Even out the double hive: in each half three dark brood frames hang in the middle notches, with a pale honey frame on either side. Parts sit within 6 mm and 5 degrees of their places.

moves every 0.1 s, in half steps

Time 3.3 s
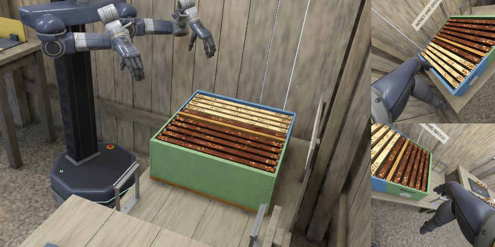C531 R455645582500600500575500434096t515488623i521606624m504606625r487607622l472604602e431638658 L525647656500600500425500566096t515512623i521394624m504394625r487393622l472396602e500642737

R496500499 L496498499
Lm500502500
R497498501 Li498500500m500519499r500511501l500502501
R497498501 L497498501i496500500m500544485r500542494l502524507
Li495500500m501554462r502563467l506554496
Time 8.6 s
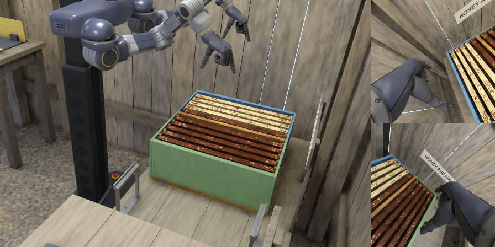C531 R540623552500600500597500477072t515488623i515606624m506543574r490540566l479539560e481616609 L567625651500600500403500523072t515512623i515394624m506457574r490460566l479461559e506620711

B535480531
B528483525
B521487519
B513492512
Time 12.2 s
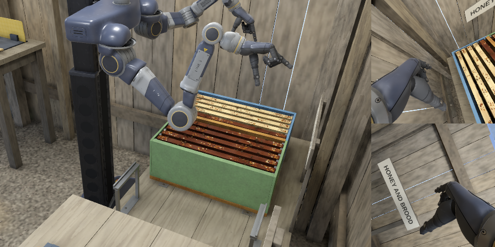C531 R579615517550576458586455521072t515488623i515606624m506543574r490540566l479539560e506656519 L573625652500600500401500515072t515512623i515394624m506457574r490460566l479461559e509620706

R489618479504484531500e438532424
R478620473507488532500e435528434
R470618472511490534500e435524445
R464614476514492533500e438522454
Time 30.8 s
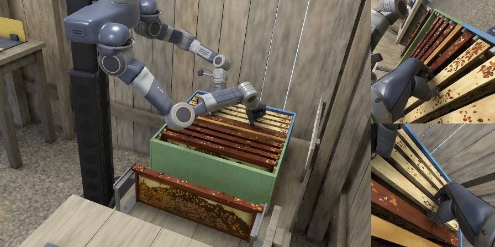C531 R588702590521598497538495592013t514527624i515566625m506544574r490540566l478539560e505662527 L546702607518598488538505592013t513473624i515434626m506457574r490460566l479461560e508648699

R501510498t502508498i501492498m500500499r500500499 Li501506500
Rt504525492i504477492m500500497r500500497l501500498 Lt502492499i501508498
R499508497t506540482i507465482m500500497 Lt504475492i504523490m500500497r500500498l500500498
Rt507542479i508462479m500500497r500500497l501500497 Lt506461483i507536481r500500497l501500497
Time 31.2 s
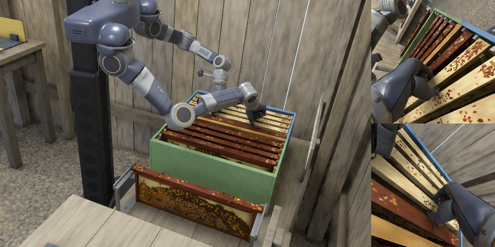C531 R588703589521598497538495592010t514529624i515564625m506544572r490540564l479539558e505662527 L547703607518598488538505592010t513472624i515436625m506457573r490460565l478461558e508648699

Rm500500497r500500497 Lt507457479i508539478m500500497r500500497
Rt506541480m500500497r500500497l500500498 Lm500500497r500500497l501499497
Rm500500497r500500497l500500498 Lm500500497r500500497
Rm500500497r500500497l500501498 Lm500500497r500500497l500500498
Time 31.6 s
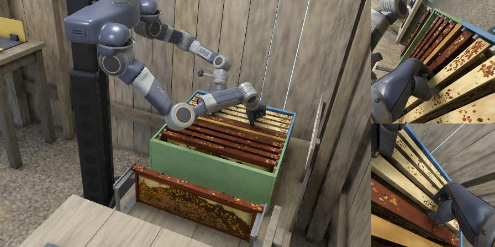C531 R588703589521598497538495592010t514529624i515564625m507544568r490540560l479539555e505662527 L547703607518598487538505592009t514471624i515436625m507457569r490460561l479460555e507648699

Lm500500497r500500497l500500498
Rm500500497r500501497l500501498
Lt506459480i508540478m500500497r500499498l500499498
R498500499 L498500499
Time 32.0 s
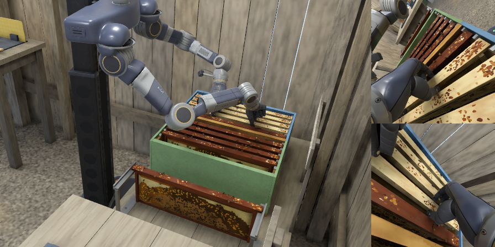C531 R588703589521598497538495592010t514529624i515564625m507544565r491541557l479541552e505662527 L547703607518598487538505592009t514471624i515436625m507456565r490459558l479459552e507648699

R498496499m500501498r499501499l500501498 L496494499
R498492499 L498490499m500499498r500499499l500499499e504492501
R498488499 L498488499e506490500
R498484499r500502499 L496484499e504492501
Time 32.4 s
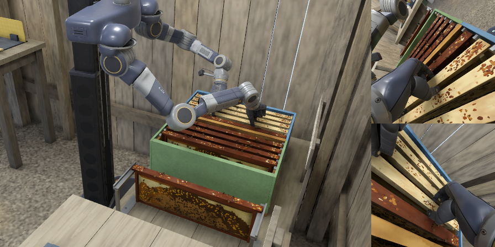C531 R588702589520598496538495592010t514529624i515564625m507545563r490542556l478542551e505662527 L547702607517598488538505592010t514470624i515436625m507455563r490459557l478458551e508647699

R496478501 L494478498498500499500m500499499r499499499e504492501
R496472501e506486494 L494472498
R496466499 L496470499
R496454499 L496458499
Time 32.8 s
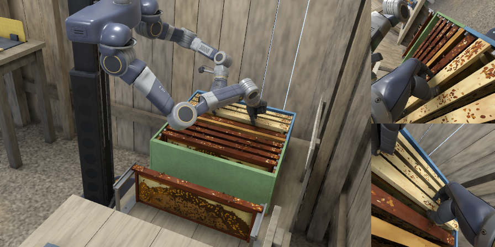C531 R588698589521598496538495592011t514529624i515564625m507545563r490543556l478542551e505661526 L547697607517598487538505592010t514470624i515436625m507455562r490458556l478458551e508645700

R496448499 L496450499
R496440499 L496442499
R496432501 L496434499
R496420501 L494422498e516462504
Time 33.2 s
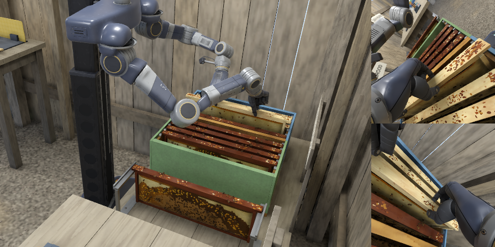C531 R588685590521598497538495592011t514529624i515564625m507545563r490543556l478542551e508657525 L547685607517598487538505592010t514470624i515436625m507455562r490458556l478458551e510641701

R496414499 L496414499e518454502
R496412499 L496412499e517456500
R496414499 L496416499e515460499
R494422498 L495426496e513466498
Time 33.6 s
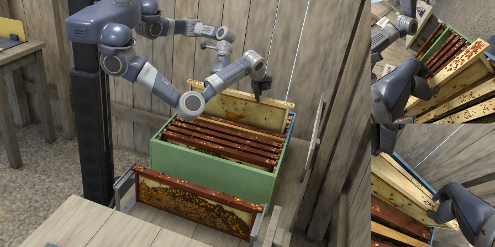C531 R588667589521598497538495592011t514529624i515564625m507545563r490543556l478542551e512649524 L547667607517598487538505592010t514470624i515436625m507455562r490458556l478458551e513631702

R494434494 L494434494e515468495
R491446488 L492444487e516472491
R488456481 L489456479e517478489
R484466469 L484468469e521480482
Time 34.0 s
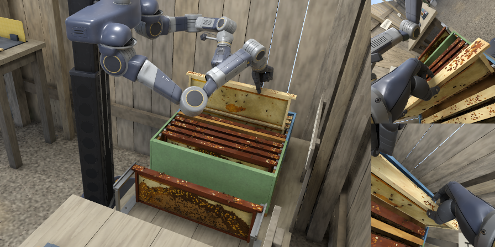C531 R587658587521598497538495592011t514529624i515564625m507545563r490543556l478542551e514644523 L545657604517598487538505592010t514470624i515436625m507455562r490458556l478458551e516625700

R480474456 L481476459e525482477
R474482444 L475482444e530486470
R469488432 L469488433e535484462
R465492421 L465492421e543480452
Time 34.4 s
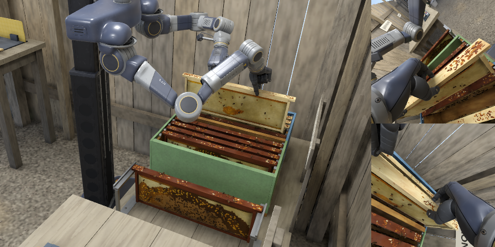C531 R582655574521598497538495592011t514529624i515564625m507545563r490543556l478542551e510645515 L540655591517598487538505592010t514470624i515436625m507455562r490458556l478458551e522621694

R461494414e466524447 L461494414e545480440
R457492406e458518446 L457492406e547478428
R457490402e453516449 L455492401e544474418
R455496401e453520453 L455496401e541478411
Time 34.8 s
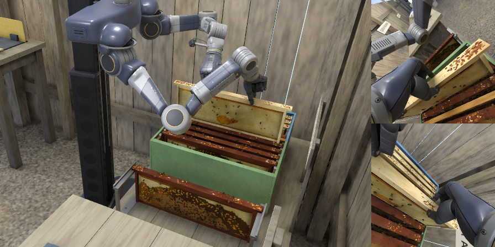C531 R573655553522598497538494592011t514529624i515564625m507545563r490543556l478542551e501651503 L531655570517598488538505592010t514470624i515436625m507455562r490458556l478458551e532615678

R456494403e454516456 L456494403e533478408
R460494409e459510462 L460492409e526480410
R462494416e461508467 L464492417e518484415
R466494428e467506473 L466494428e513488424
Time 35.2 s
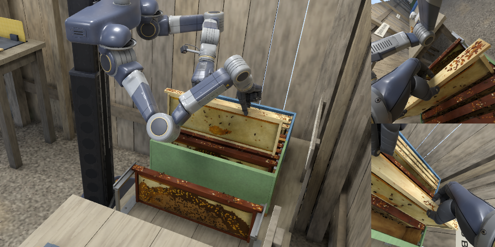C531 R565655533521598497538494592011t514529624i515564625m507545563r490543556l478542551e491654495 L523655550517598488538505592010t514470624i515436625m507455562r490458556l478458551e538610658

R470492440e473502480 L470494440e507492434
R476492453e480500484 L476494453e504494448
R482492466e485500488 L482492466e501496462
R487494476e490500492 L487492478e499500474
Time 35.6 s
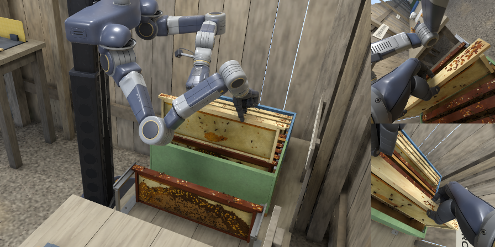C531 R561655522521598497538494592011t514529624i515564625m507545563r490543556l478542551e486655491 L519655539517598488538505592010t514470624i515436625m507455562r490458556l478458551e538608646

R490492486e494498494 L491492488e500500483
R493492495e497498497 L493494495e499500491
R496492501e499498497 Le499500496
hold
L497492503
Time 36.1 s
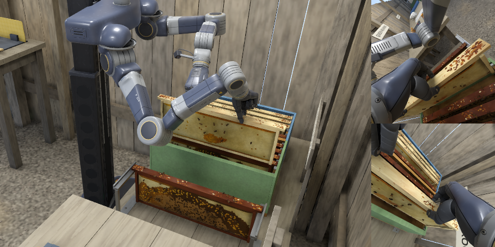C531 R560655520521598497538495592011t514529624i515564625m507545563r490543556l478542551e485655490 L518655538517598488538505592010t514470624i515436625m507455562r490458556l478458551e538608643

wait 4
R496492505 L496494505
R495492507 L495494507
R495492507
hold
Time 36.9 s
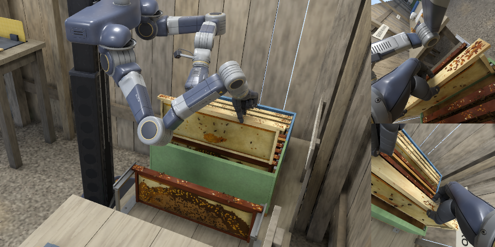C531 R560655521521598497538495592011t514529624i515564625m507545563r490543556l478542551e485655490 L518655538517598487538505592010t514470624i515436625m507455562r490458556l478458551e538608643

L494492504
hold
R495496502 L496496505
R495506502501502498500 L496508505
R495520502 L495524502498502499500
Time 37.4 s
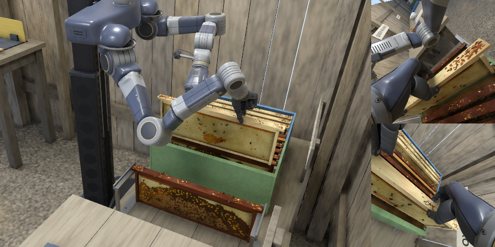C531 R560657521521598497538494592011t514529624i515564625m507545563r490543556l478542551e484656490 L518656538517598487538505592010t514470624i515436625m507455562r490458556l478458551e538609644

R495536502 L495538502e502522501
R497550503 L497552503e502528501
R497564503 L497566503e501536496
R497576503e488522510 L497576503e499542496
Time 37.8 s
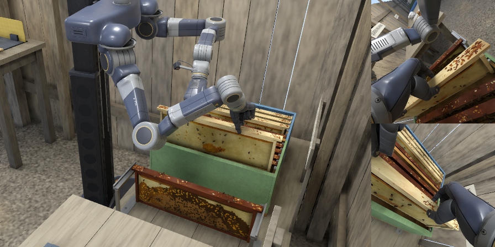C531 R560669521521598497539494592011t514529624i515564625m507545563r490543556l478542551e479663493 L518669538517598487539505592010t514470624i515436625m507455562r490458556l478458551e539615644

R497582503e473540522 L497580503e499546496
R495578502e475540529 L496578505e498544495
R495566502e479530522 L494568504e496540494
R497552503e484520515 L497554503e496534494
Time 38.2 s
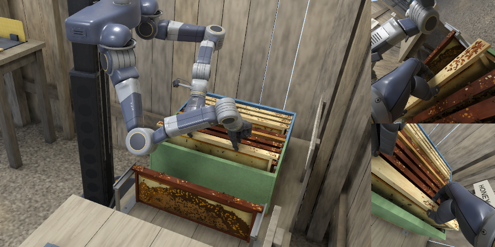C531 R560687521521598497539494592011t514529624i515564625m507545563r490543556l478542551e473671498 L518688538517598487539505592010t514470624i515436625m507455562r490458556l478458551e538625643

R497540503e490514511 L495540502e496526494
R497528503 L497530503e497520497
R497522503 L497522503e497518497
R497520503 L496520505e497514497
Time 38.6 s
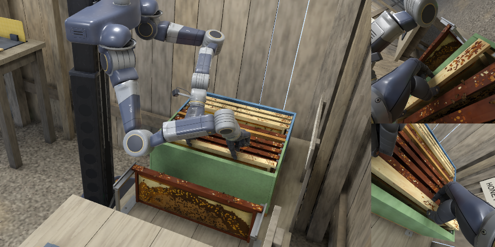C531 R560696521521598497539494592011t514529624i515564625m507545563r490543556l478542551e471674501 L518697538517598487539505592010t514470624i515436625m507455562r490458556l478458551e538630642

R497516503 L496516505t505459479r500499499
R497510503 L497512503
R495504502 L495504502
L495496502
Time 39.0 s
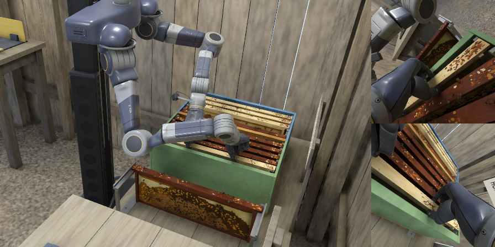C531 R560700521522598497538494592010t514530624i515564625m507545563r490543556l478542551e470675502 L518701538517598487539506592010t514470624i515436625m507455562r490457556l478458551e537632642

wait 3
R497492501t505537484i507464482 L497492503t503463484i507537481
R497496501t502518494i503483494 L497496501500500500500t501482494i503518494
R497494501500500500500t500499500i500501500 L497496501t500501500i500499500
Rt500498500i500501500 L497494503t500501500i500498500
R497490501t500497500i500502500 L497490503t500501499i500496500
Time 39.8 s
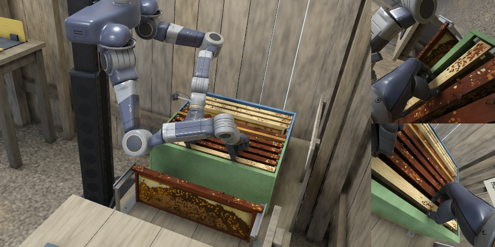C531 R560700521521598497538494592012t514529624i515567625m507545563r490543556l478542551e470675502 L518700538517598487539506592014t514474624i516435625m507455562r490457556l478458551e537632642

R497490501t500499500i500500499 L497490503t500498499i500499500
R499478504500502500500t500496500i500503500 L499480504t500502500i500497500
R501464509499504502500t501492500i500505500m500499504r500498504l500499503 L503466510502496501500t501506500i500494500m500501505r500502504l501502502
R510456531501512504500t501486500i500514500m500498507r500499503 L511458529501488503500t501514500i500486500m500502507r500501504l500501503e506470530
